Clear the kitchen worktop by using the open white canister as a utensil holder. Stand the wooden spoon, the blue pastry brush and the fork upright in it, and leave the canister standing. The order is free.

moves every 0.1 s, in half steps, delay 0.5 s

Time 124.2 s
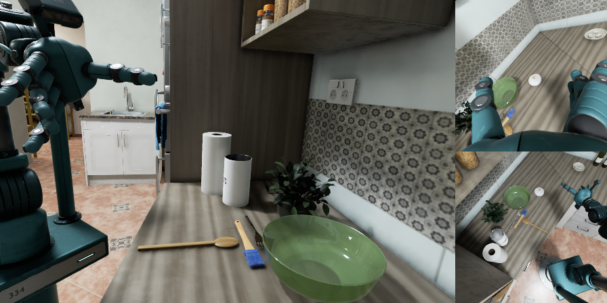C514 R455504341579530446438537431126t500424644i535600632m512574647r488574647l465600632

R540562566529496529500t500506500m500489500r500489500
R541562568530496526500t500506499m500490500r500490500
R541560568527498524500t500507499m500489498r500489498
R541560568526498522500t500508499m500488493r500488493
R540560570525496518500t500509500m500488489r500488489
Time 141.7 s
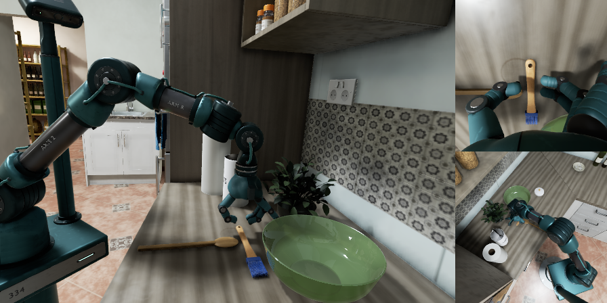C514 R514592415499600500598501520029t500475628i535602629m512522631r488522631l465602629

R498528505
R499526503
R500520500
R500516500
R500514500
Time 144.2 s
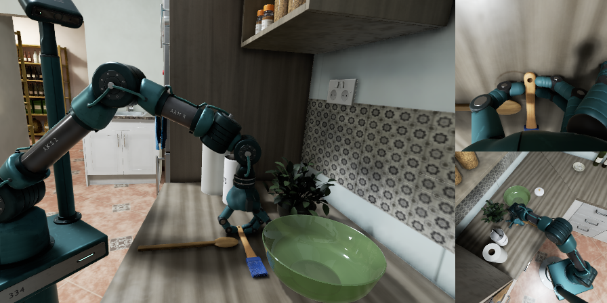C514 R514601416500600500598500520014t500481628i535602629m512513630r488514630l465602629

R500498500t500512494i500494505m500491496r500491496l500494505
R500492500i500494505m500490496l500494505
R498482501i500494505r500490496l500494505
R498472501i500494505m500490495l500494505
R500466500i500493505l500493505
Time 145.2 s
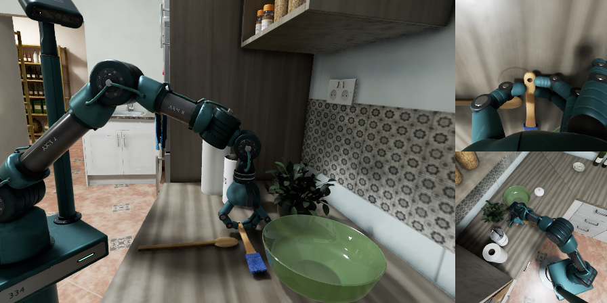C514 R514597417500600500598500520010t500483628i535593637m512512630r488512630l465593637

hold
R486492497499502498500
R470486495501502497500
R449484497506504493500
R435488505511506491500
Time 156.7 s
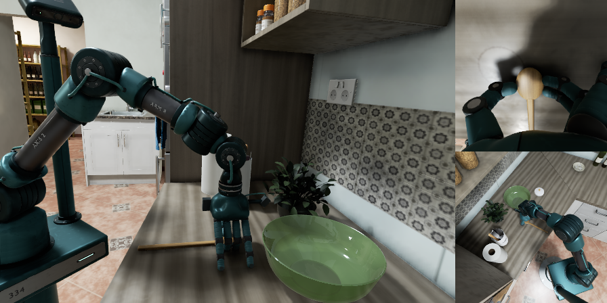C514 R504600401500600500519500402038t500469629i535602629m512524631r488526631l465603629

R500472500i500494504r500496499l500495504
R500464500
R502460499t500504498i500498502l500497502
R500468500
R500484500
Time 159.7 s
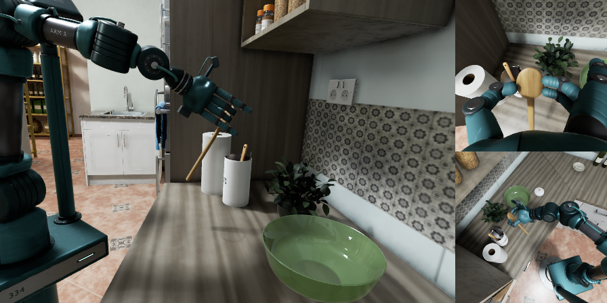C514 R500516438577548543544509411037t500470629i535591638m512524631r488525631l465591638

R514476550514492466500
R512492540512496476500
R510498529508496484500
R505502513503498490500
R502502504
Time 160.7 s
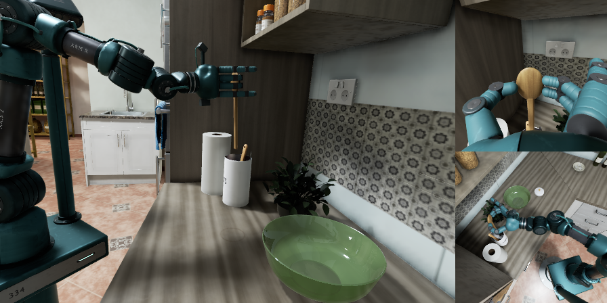C514 R505494462582492557557500418037t500470629i535591638m512524631r488525631l465591638

R501554497498500501500
R499560498
R499572498
R499582498
R499586498
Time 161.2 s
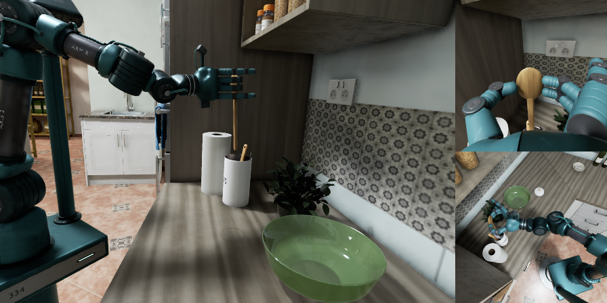C514 R505497462582491557557501418037t500470629i535591638m512524631r488525631l465591638

R500586500499500498500
R499582498497502499500
R501574497
R499564498
R500554500
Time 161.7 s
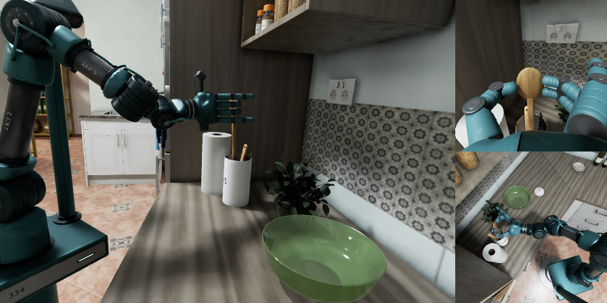C514 R505515462582492557557500418037t500470629i535591638m512524631r488525631l465591638

R500542500
R500536500
R500526500
R500514500
R502508499
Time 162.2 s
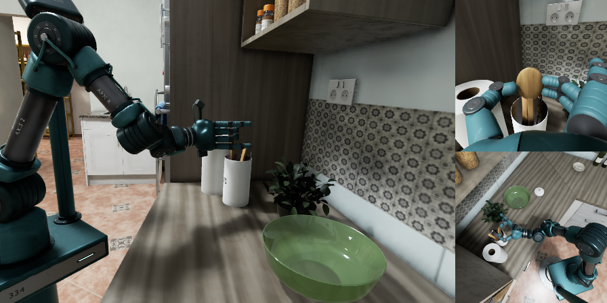C514 R504534461583492556556499417037t500470629i535591638m512524631r488525631l465591638

R500502500
hold
hold
Rt500503499r500497500
R499498498t500501500m500499500r500499500
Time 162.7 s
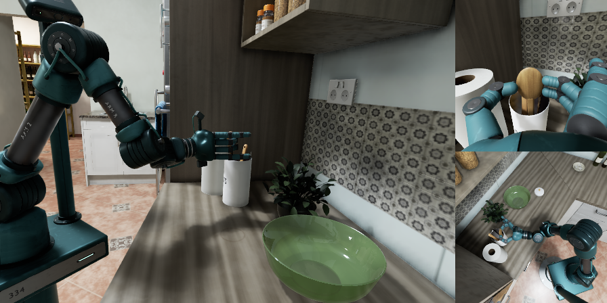C514 R504542461583492556556499417037t500470629i535591638m512524631r488525631l465591638

Rt500499500m500501500r500501500
R497498499
R497498499t500498500m500501500r500502500
R497498499t500498500i500501499m500503500r500503500l500501499
R497498499t500495501i500506495m500507500r500505500l500506495
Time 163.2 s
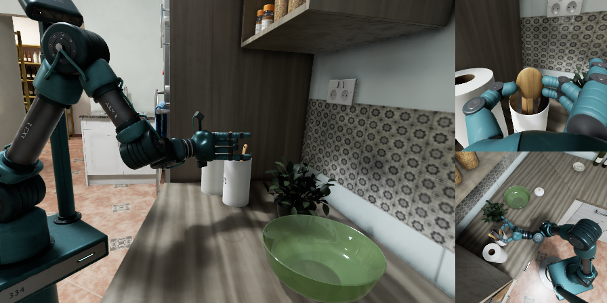C514 R504542461582492556556499417037t500470629i535591638m512524631r488525631l465591638

R497496497t500493505i500509493m500510503r500508503l500509493
R491492493t500490510i500509493m500509507r500508507
R485486489t500490512i500506495m500510511r500511512l500507495
R476478484499500503500t500489511i500504497m500508511r500511512
R468466479497500503500t500490508m500507507r500509508l500503498
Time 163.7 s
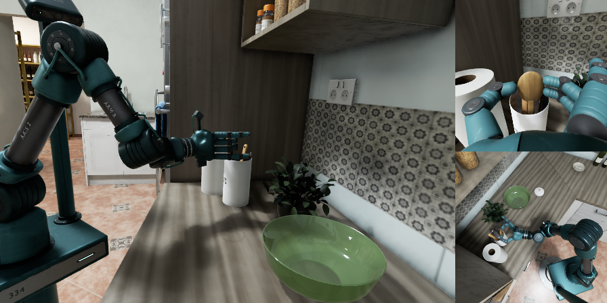C514 R504542461582492556556499417040t500469629i535591638m512525631r488527631l465591638

R464450476491500510500t500494504m500507505r500507504
R464438476486500519500m500506503
R467430477481500527500
R467424477477500533500
R469430478479502532500t500501500
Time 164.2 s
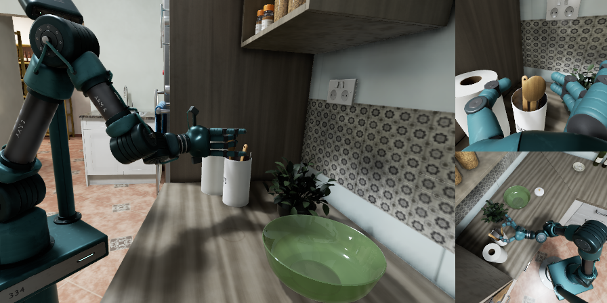C514 R500539459583493556556499417065t500457640i535601630m512540642r488541642l465601630

R475440482482502529500t500501500
R484456487486502523500t500499500
R489468494489500515500
R493484499493500509500
R497494499
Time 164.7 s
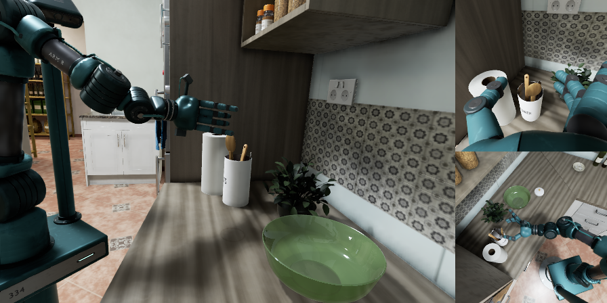C514 R491523453581515556557499418080t500450644i535603629m512548647r488548646l465603629

hold
hold
hold
hold
hold
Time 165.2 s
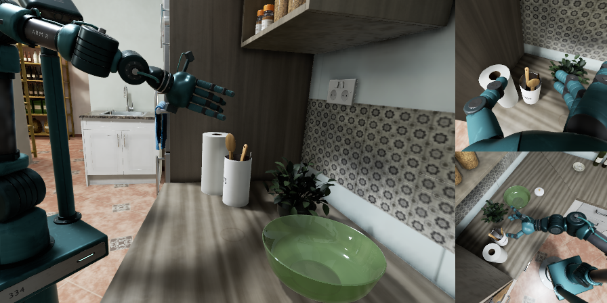C514 R487512450577537552556499417080t500450644i535603629m512548647r488548646l465603629

hold
hold
hold
hold
hold
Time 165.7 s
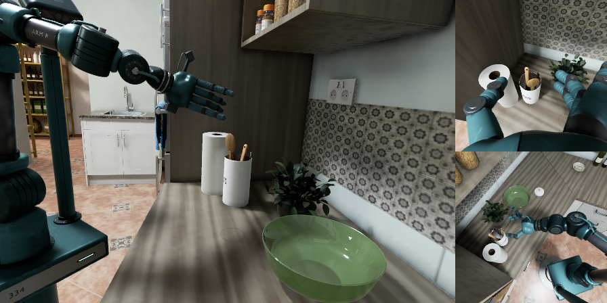C514 R487512449577537552556499417080t500450644i535603629m512548647r488548646l465603629

hold
hold
hold
hold
hold
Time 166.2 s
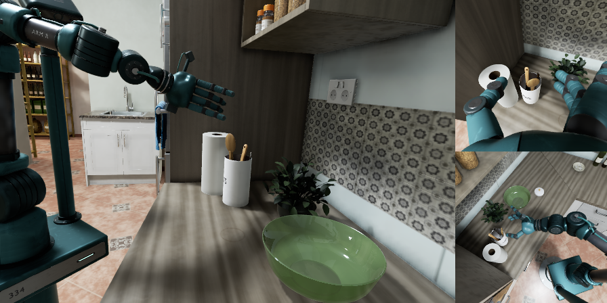C514 R487512449577537552556499417080t500450644i535603629m512548647r488548646l465603629

hold
hold
hold
hold
hold
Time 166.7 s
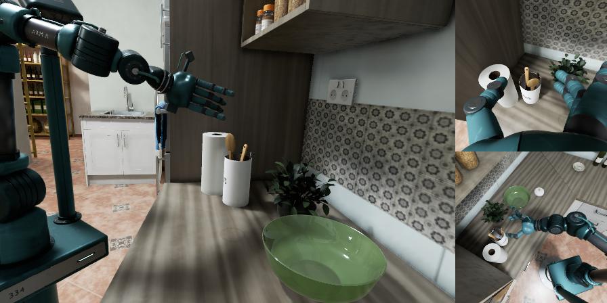C514 R487512449577537552556499417080t500450644i535603629m512548647r488548646l465603629

done
